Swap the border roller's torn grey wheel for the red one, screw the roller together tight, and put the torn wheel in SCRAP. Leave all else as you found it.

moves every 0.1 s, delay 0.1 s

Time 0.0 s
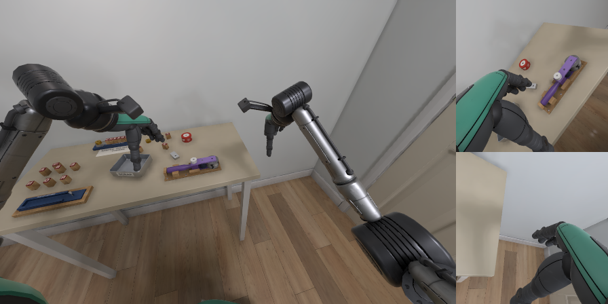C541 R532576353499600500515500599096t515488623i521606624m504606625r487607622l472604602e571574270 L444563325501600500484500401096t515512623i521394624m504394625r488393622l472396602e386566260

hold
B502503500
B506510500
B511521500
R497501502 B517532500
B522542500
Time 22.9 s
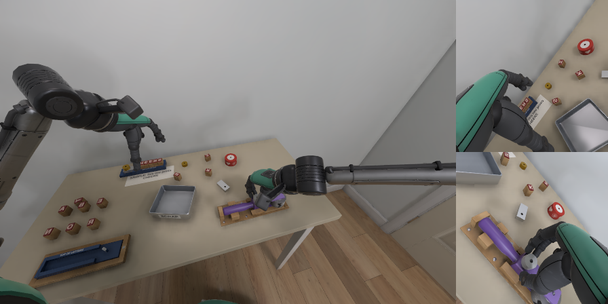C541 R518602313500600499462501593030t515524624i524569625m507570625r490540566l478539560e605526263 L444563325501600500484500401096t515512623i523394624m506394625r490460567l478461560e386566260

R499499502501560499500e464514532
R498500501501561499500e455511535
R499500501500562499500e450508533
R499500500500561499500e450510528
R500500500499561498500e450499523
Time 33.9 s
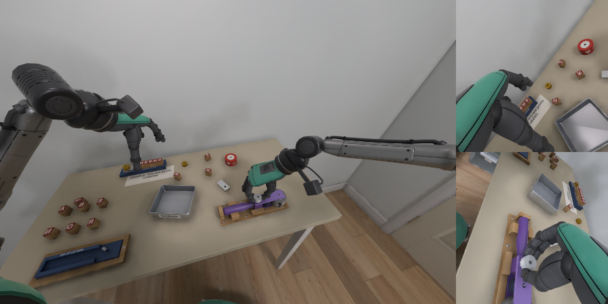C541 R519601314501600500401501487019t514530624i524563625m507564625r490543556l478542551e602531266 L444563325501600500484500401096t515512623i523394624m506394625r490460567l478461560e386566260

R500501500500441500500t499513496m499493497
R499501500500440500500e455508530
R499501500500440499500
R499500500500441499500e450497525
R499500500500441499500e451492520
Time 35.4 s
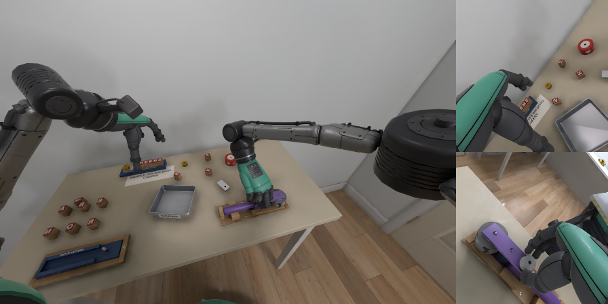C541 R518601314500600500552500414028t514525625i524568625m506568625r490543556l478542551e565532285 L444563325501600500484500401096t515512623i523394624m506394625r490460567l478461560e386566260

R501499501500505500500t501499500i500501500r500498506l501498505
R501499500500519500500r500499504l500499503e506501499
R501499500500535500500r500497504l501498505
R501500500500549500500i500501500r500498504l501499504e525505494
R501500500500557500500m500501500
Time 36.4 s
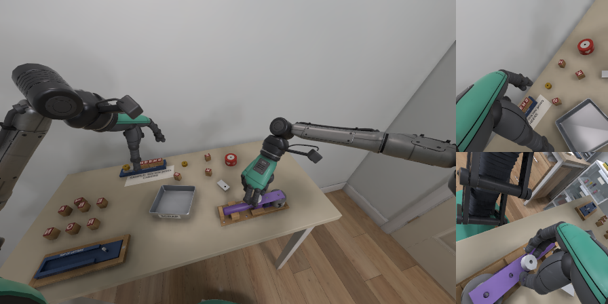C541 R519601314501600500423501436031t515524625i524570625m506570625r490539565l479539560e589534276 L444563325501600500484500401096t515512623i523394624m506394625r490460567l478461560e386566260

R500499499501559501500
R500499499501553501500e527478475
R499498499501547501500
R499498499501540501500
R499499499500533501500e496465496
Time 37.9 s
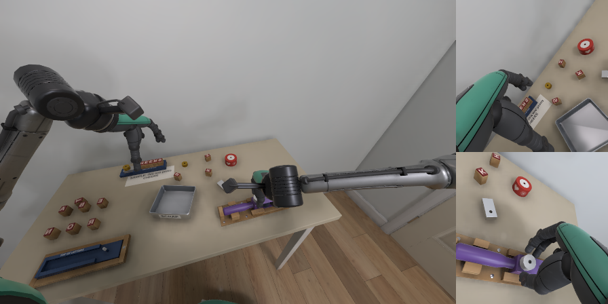C541 R519601314499600500523501597031t515524625i524570625m506570625r490540566l479539560e594529273 L444563325501600500484500401096t515512623i523394624m506394625r490460567l478461560e386566260

R500500500500561499500e450508528
R500499500500561498500e451504523
R499500500499562499500e452496518
R499500500499561499500t500503500i500499500m500498500e457496514
R500499500500553499500t500506500i500495500m500495500e466493509
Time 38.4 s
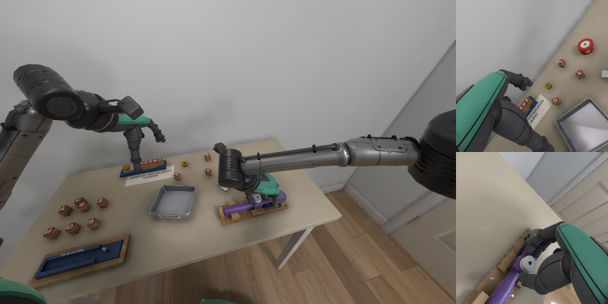C541 R518601314499600500594501535031t515524625i524570625m506570625r490540566l479539560e575530282 L444563325501600500484500401096t515512623i523394624m506394625r490460567l478461560e386566260

R500500500499541499500t500506500e477493505
R501498501500524500500t500506500i500495500m501495500
R500499499500510500500t500501500i500495500m501495500
Rt501504499i500499500m500498499
R500500500t501509497i499499499m499497498r500500498l500500498
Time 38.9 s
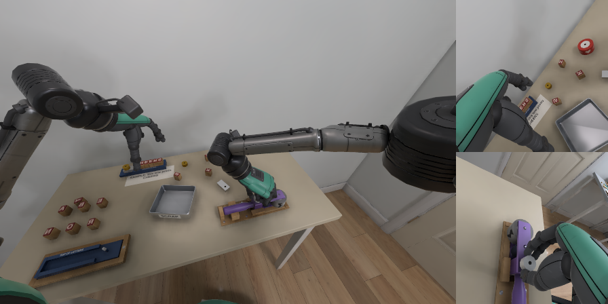C541 R518601314500600501599500485021t515528625i524563625m507565626r490540566l479539560e566527285 L444563325501600500484500401096t515512623i523394624m506394625r490460567l478461560e386566260

R500500500499499500500t501513496i499498499m499496498r500500497l501500497
R500500500500487500500t501509497m500496498r500500497e502492499
R500500499500472500500t501508498i499496499m500495498r500500497l501501497
R500499499500457500500r500500497
R500499499500448500500t499508498r500500497l500500498e522479492
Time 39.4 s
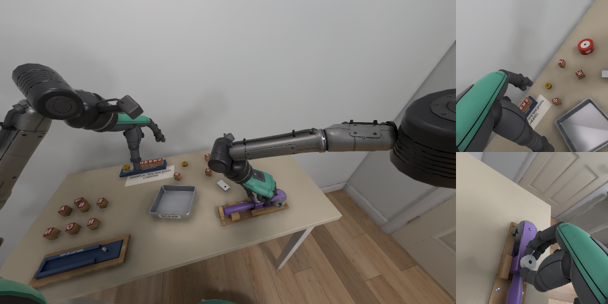C541 R518601314500600500599500512019t516531624i523564625m506565625r490540562l479540556e567525284 L444563325501600500484500401096t515512623i523394624m506394625r490460567l478461560e386566260

R501500499500443501500t499510498i500495499r500500497l500500498
R500500499499442500500t499511497m500495498l500500498e535478485
R500500499499441500500t499513496i500494498m500494498r500501497l500501498
R500500499500441501500l500501498e541485477
R501500499500441501500
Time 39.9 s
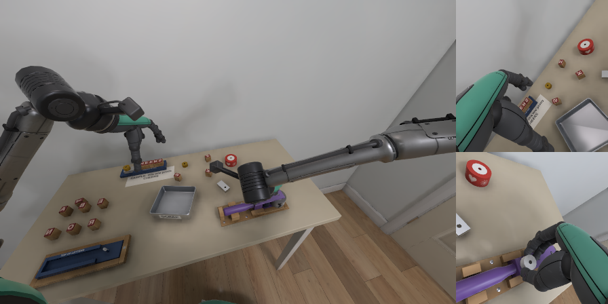C541 R518602314500600499541500591018t515531624i524563625m506564625r490541558l479540553e581516278 L444563325501600500484500401096t515512623i523394624m506394625r490460567l478461560e386566260

R501499499500442501500i499495499r499501499l500501499e542490470
R501500499500444501500e539499471
R501500499500447501500
R501500500500454501500t500511497r500501499l500500499e517498484
R501500500499461501500e503491493
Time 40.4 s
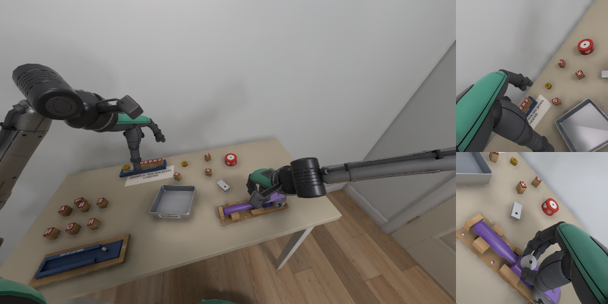C541 R518601313501600500446501584018t515531624i524564625m506565625r490542557l478542551e600512265 L444563325501600500484500401096t515512623i523394624m506394625r490460567l478461560e386566260

R501499501500468501500
R500499502501473501500e500500500
R500500502501475501500t500507498i499496499m500495498r500501500e513526498
R501500501500472500500
R502501500500466499500t500508498
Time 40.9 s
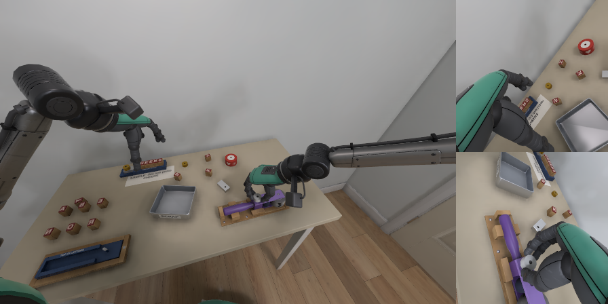C541 R519601314500600500408500540019t515530624i524563625m506564625r490543556l478542551e604516263 L444563325501600500484500401096t515512623i523394624m506394625r490460567l478461560e386566260

R501500500500457499500t500510498e501548507
R500501500499449500500t500511497i499495499m500495499
R500501500499444501500t500513496m500494498
R499501500500441501500e464516529
R499501500500440500500i499495498
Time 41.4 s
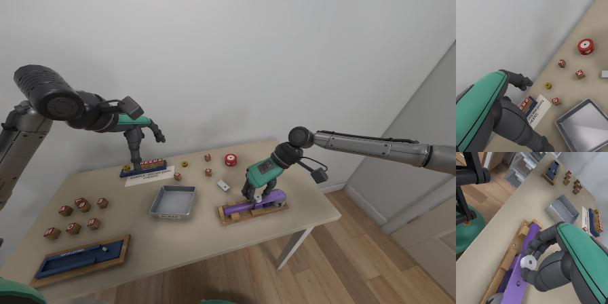C541 R519601314500600500407500463018t515530624i524563625m506564625r490543556l478542551e600533268 L444563325501600500484500401096t515512623i523394624m506394625r490460567l478461560e386566260

R499500500500440499500e452503529
R499500500500441499500
R499500500500441499500e451493521
R499500500501440499500
R500500500501441499500e461490512
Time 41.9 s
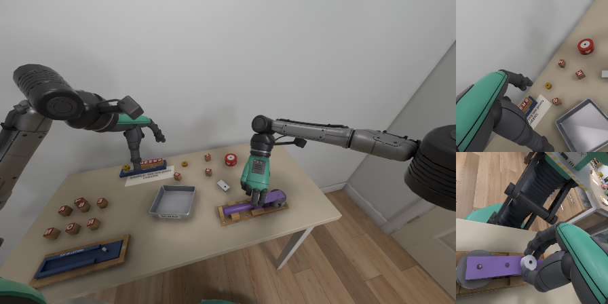C541 R519601314499600500486499401018t515530624i524563625m506564625r490543556l478542551e577535281 L444563325501600500484500401096t515512623i523394624m506394625r490460567l478461560e386566260

R500500500501450498500
R500499500501461498500
R500498500501477499500
R500497500
R500496500501498499500
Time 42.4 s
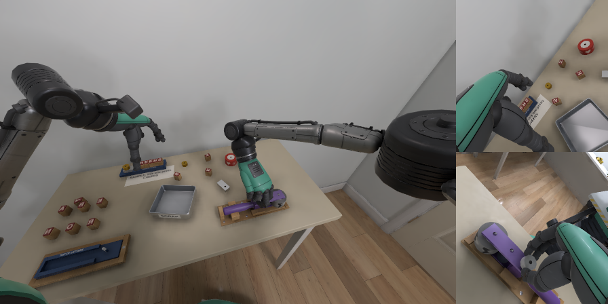C541 R518600314499600499551500414018t515530624i524563625m506564625r490543556l478542551e565532285 L444563325501600500484500401096t515512623i523394624m506394625r490460567l478461560e386566260

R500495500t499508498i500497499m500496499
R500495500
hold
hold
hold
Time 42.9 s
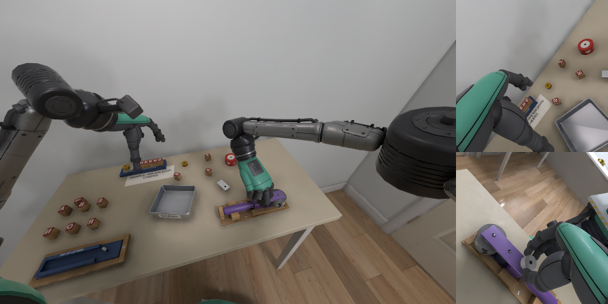C541 R518599314500600500551500414019t514530624i524563625m506565625r490543556l478542551e565531285 L444563325501600500484500401096t515512623i523394624m506394625r490460567l478461560e386566260

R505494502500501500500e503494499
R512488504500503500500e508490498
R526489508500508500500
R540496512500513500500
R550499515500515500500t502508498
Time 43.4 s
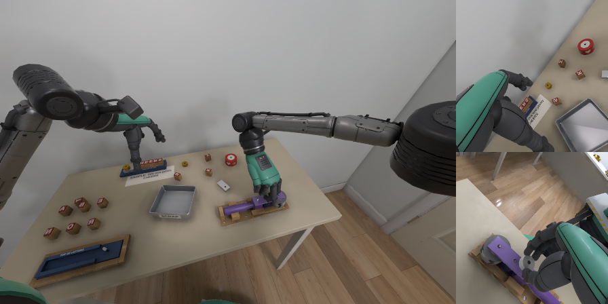C541 R526596316500600500545500411015t513533623i524562624m506563625r490543556l478542551e569528284 L444563325501600500484500401096t515512623i523394624m506394625r490460567l478461560e386566260

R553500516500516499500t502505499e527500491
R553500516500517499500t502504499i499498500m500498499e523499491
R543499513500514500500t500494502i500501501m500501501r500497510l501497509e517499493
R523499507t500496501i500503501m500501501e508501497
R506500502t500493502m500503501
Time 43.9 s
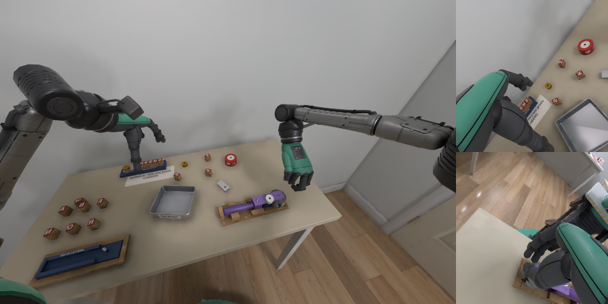C541 R550596324499600500519500402008t515537623i523560624m506560624r490541561l479539555e582529280 L444563325501600500484500401096t515512623i523394624m506394625r490460567l478461560e386566260

R499500500t500499501m500501501
R499500500500500500500t500503500i500498500m500498500r500500499l500501500
R493499497t500502500i500499500m500499500r500500499
R483498492t500494500i500505500m500505500r500501500
R472498487t500487501i500510501m500511501r500500501
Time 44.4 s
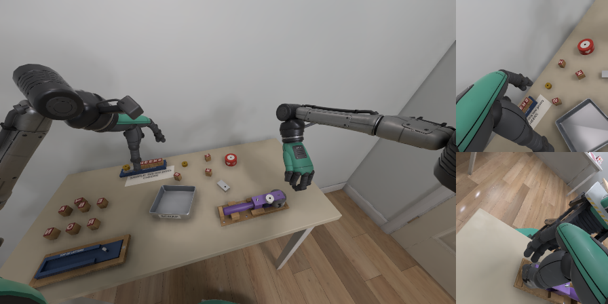C541 R548595323499600500519500402010t515536624i523562625m506561625r490540565l479539559e582529279 L444563325501600500484500401096t515512623i523394624m506394625r490460567l478461560e386566260

R465497484t500487501i500510501m500511501
R464497483m500506500e491498504
R467497485t500496500i500502500e490497504
R474498488500500500500e490498504
R482498492
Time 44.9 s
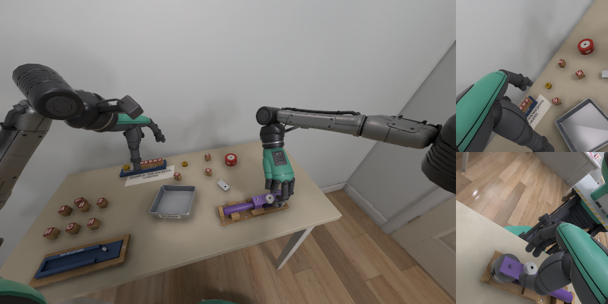C541 R532594316500600500520500402035t515522625i523572626m506572625r490540566l479539559e579528281 L444563325501600500484500401096t515512623i523394624m506394625r490460567l478461560e386566260

R489499495
R494500497
R497500498
hold
hold
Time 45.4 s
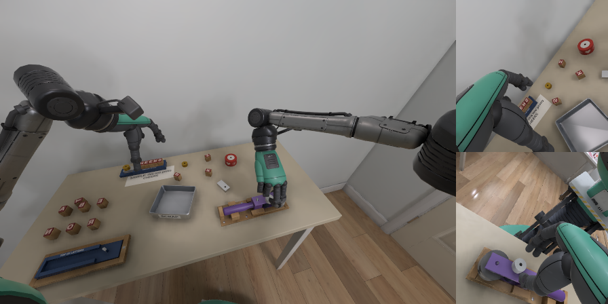C541 R528594314500600500520500402035t515522624i523572626m506572625r490540566l479539559e577529282 L444563325501600500484500401096t515512623i523394624m506394625r490460567l478461560e386566260

R500499500
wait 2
R500508500t500501500i500499500m500499500
R501515499
R501517499
R501513500t500503500i500497500m500497500
R500509500500499500500t500505500i500494500m500495500
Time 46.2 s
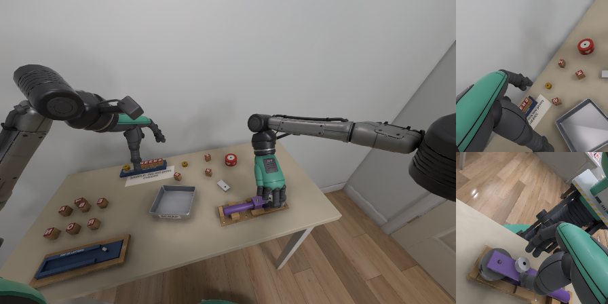C541 R528599314500600500520500402034t515522624i523571626m506571625r490540566l479539559e576531282 L444563325501600500484500401096t515512623i523394624m506394625r490460567l478461560e386566260

R500505500t500505500m500495500
Rt500505500i500494500m500495500
Rt500505500i500495500m500495500
R500500499t500500499i500499500m500498500
Rt500505499i500497499m500499499r500500499
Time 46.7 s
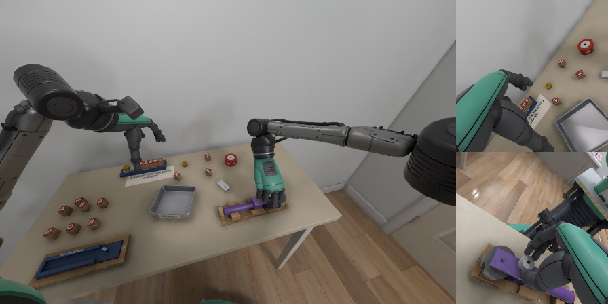C541 R528601314500600500521500402021t515528625i524565626m506564625r490540566l479539559e576533282 L444563325501600500484500401096t515512623i523394624m506394625r490460567l478461560e386566260

Rt501511497i499494498m500497498r500500497l500500498
Rt501515496i499493498m500495498l501500497
R501499500m500495498r500500497
R504493502500501500500t502514496i499492497m500494498r500500497l501501498
R510488504r500500497l500500498e506492498
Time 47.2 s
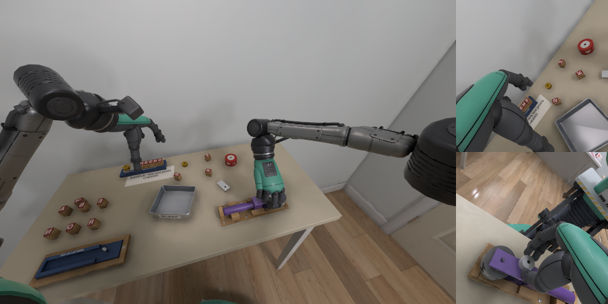C541 R528601313500600500521500402019t515530624i524564626m506563625r490540563l479539557e576533282 L444563325501600500484500401096t515512623i523394624m506394625r490460567l478461560e386566260

R524490510500503500500t502511497i499493498m500495499r500500497l500500498e511492496
R537495515500504500500t501509498i499494499m500497499r500500497l500500498e515496494
R546499518500505500500l500501498e516499493
R548501519500505499500r500501498l500501498e513500494
R546505518500505499500l500501498e509503496
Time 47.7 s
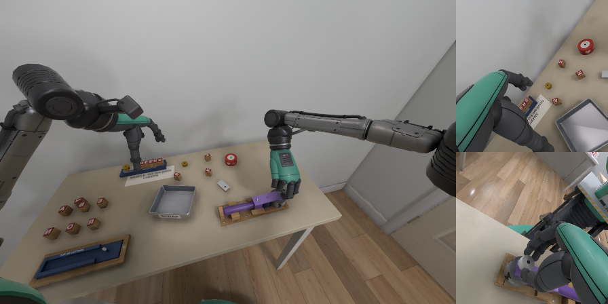C541 R544598320500600500514500401019t515529624i524564626m506563625r490540558l479540553e583530279 L444563325501600500484500401096t515512623i523394624m506394625r490460567l478461560e386566260

R541510516500504499500t501511497r500501499e505507498
R527518511t502513497i499493498m500496499r499501499l500501499e501510498
R515525506501501500500e497513501
R505525502t502514496i498492497m500495498r500501499e496512502
R501521500r500501499
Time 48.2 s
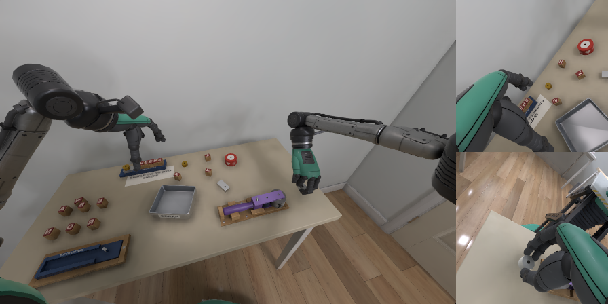C541 R559605326500600500509500400019t515530624i524564626m506563625r490541557l478542551e584534279 L444563325501600500484500401096t515512623i523394624m506394625r490460567l478461560e386566260

R500516499r500502499
R500510500t501511497i499494498m500496498r500501500
R500507500t500504500i500498500m500499500r500499500
R500504500t500499500i500501500m500501500
R500502500t500499500i500501500m500501500
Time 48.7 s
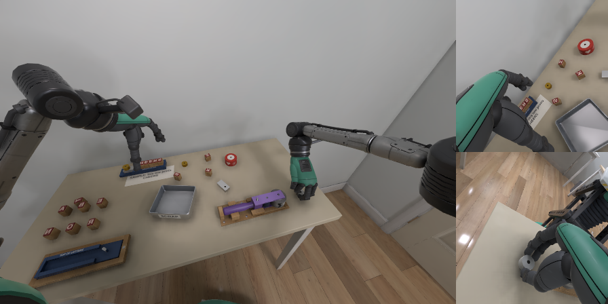C541 R559613327500600500509500400020t515529625i523564625m506563625r490543556l478542551e582538279 L444563325501600500484500401096t515512623i523394624m506394625r490460567l478461560e386566260

Rt500499499i500502500m500502500
Rt500498500i500503500m500503500
Rt500495500i500505500m500506500r500500502l500499501
Rt500490500i500510500m500511500r500500504l500500503
Ri500508500r500499503l501498505
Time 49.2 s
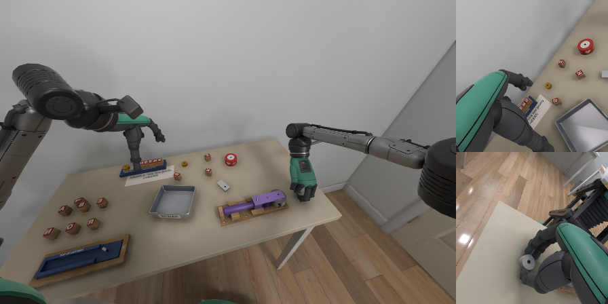C541 R559614327500600500509500400027t515526625i524568625m506567625r490542557l478542551e582539279 L444563325501600500484500401096t515512623i523394624m506394625r490460567l478461560e386566260

R500498500r500499506l500499503
R500488500l501498504
R499476500r500500504
R498466499r500500502l501499503
R494462497r500500502e505480499
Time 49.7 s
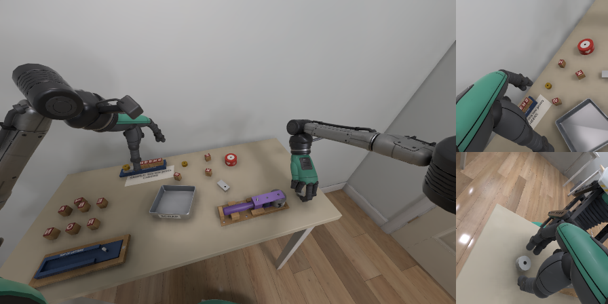C541 R559609327500600500509500400044t515517624i524576625m506576625r490540564l479539557e583536279 L444563325501600500484500401096t515512623i523394624m506394625r490460567l478461560e386566260

R480468494499498500500e499481500
R466479489499495500500l500500501
R454491485500493500500
R450497484500493500500
R453501485500494500500e481500508
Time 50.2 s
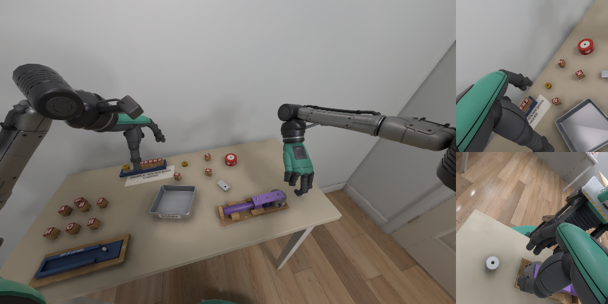C541 R547596322500600500515500401044t515517624i524576625m506576625r490540566l479539559e583529279 L444563325501600500484500401096t515512623i523394624m506394625r490460567l478461560e386566260

R459502487500495500500e481500507
R470501490500496500500e485500505
R480500493499497501500e490500503
R489500496
R494500498
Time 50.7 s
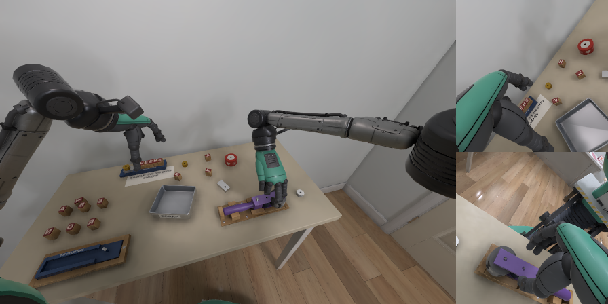C541 R528596316500600500523500403044t515517624i524576625m506576625r490540566l479539560e574529283 L444563325501600500484500401096t515512623i523394624m506394625r490460567l478461560e386566260

R497500499
hold
hold
hold
R500509500500498500500
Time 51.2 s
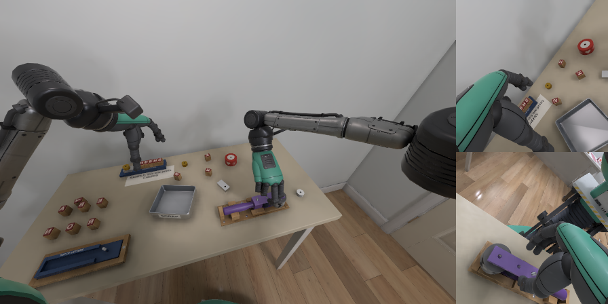C541 R526596316500600500524500403044t515517624i524576625m506576625r490540566l479539560e573530283 L444563325501600500484500401096t515512623i523394624m506394625r490460567l478461560e386566260

R500518500500496500500
R500520500
R500515500501498500500t500503500i500497500m500498500
R500510500t500509500i500492500m500492500
R500506500t500502500i500499500m500500501
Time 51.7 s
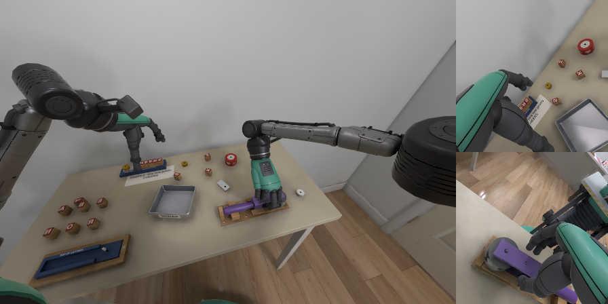C541 R526604316500600500528500404041t515518624i524574625m506575625r490540566l479539560e572533283 L444563325501600500484500401096t515512623i523394624m506394625r490460567l478461560e386566260

Rt500507499i500497499m500497499r500500499l500501499
Rt500503500i500496500m500497500r499500500l500501500
Ri500496500m500495500r500500501
Rt500503500i500496500m500496500r500500501l500500501
R500500499t500501500i500499500m499500500
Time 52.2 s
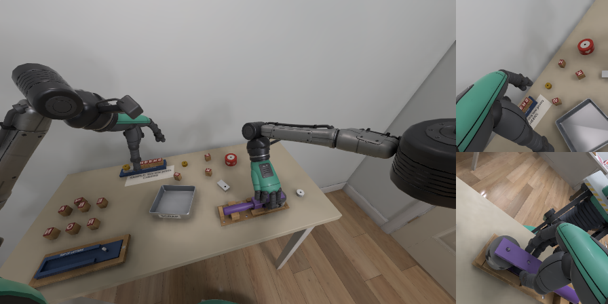C541 R526605316500600500528500404029t515525624i524569625m506569625r490540566l478540559e572534283 L444563325501600500484500401096t515512623i523394624m506394625r490460567l478461560e386566260

Rt500506498i500497499m500498499r500500498l501500499
R500499500t501512497i499494499m500495498r500500497l501500497
R500496500t501515496i499493498m500494498
R500493500t501513497r500500497l501500497
R500491500t501514497i499492498m500493498r500500497
R500490500r500500497l500500498
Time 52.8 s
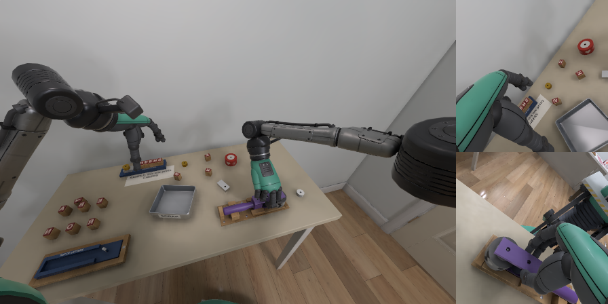C541 R526603316500600500528500404025t515527624i523567625m506568625r490540562l479540556e572533283 L444563325501600500484500401096t515512623i523394624m506394625r490460567l478461560e386566260

R500488500r500500497l500500498e500491500
R500487499
R500490499r500501497l500501498
R500494500
R500497500
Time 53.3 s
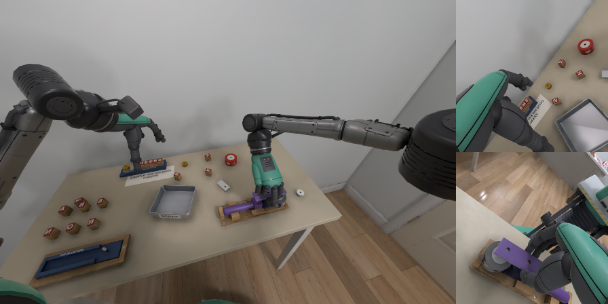C541 R526598316500600500528501404025t515527624i523567625m507567625r490541558l479540553e573530283 L444563325501600500484500401096t515512623i523394624m506394625r490460567l478461560e386566260

Rr500501498l500501498
hold
hold
R504489500500503500500r499501499 L513503499t500495501i501509501m500506500e496490504
R511480502500506500500 L528508498t500489501i501514501m500511500e500489512
R528482504500515500500 L544512497t500489501i500514500m500512500e514500523
